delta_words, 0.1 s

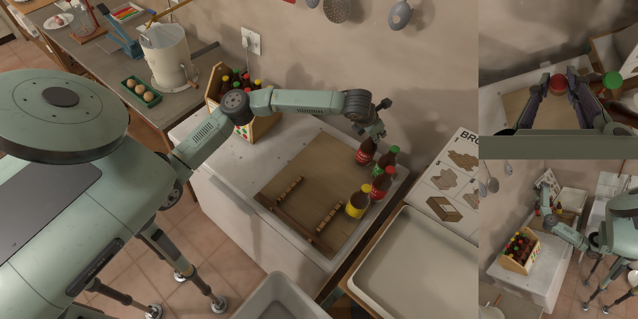R 406 767 645, 51 82 26, 45 0 -89, 29. Base. Camera 945, -7 81 59, 100 8 0

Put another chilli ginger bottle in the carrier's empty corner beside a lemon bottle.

R right 0 tipaway 0 close 29
